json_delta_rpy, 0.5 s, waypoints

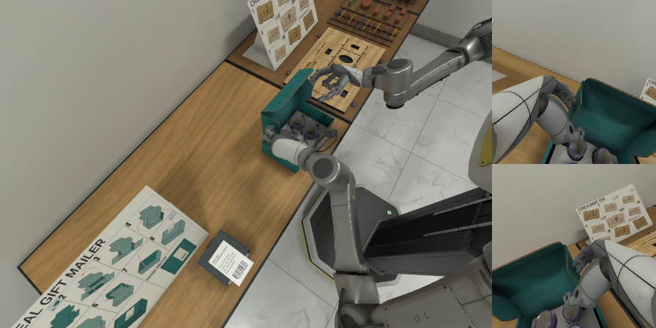R 502 -99 917, 43 70 -57, 85 -53 0, 52, tips 13 17 134, 23 87 132, 7 82 135, -11 43 71. L 503 101 917, 43 -70 -58, -85 -52 0, 50, tips 13 -19 134, 24 -87 133, 7 -83 135, -11 -43 71. Base. Camera 332 471 1548, 28 -30 -91, -79 -62 -4

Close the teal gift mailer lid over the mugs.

{"right": {"position": {"x": 9.3, "y": -58.0, "z": 0.5}, "rotation": {"roll": -0.1, "pitch": 0.1, "yaw": 20.0}, "grip": 0.55, "thumb": {"thumb_x": -0.9, "thumb_y": -3.5, "thumb_z": 0.0}, "index": {"index_x": 1.8, "index_y": 0.3, "index_z": 3.2}, "middle": {"middle_x": 0.3, "middle_y": 5.7, "middle_z": 0.0}, "ring": {"ring_x": 0.0, "ring_y": 0.0, "ring_z": -0.5}}, "left": {"position": {"x": 9.4, "y": 57.2, "z": -0.1}, "rotation": {"roll": 0.0, "pitch": 0.0, "yaw": -20.0}, "grip": 0.56, "thumb": {"thumb_x": -0.5, "thumb_y": 5.0, "thumb_z": 0.0}, "index": {"index_x": 2.5, "index_y": -1.2, "index_z": 2.5}, "middle": {"middle_x": 0.1, "middle_y": -3.9, "middle_z": 0.0}, "ring": {"ring_x": 0.0, "ring_y": 0.1, "ring_z": 0.3}}}
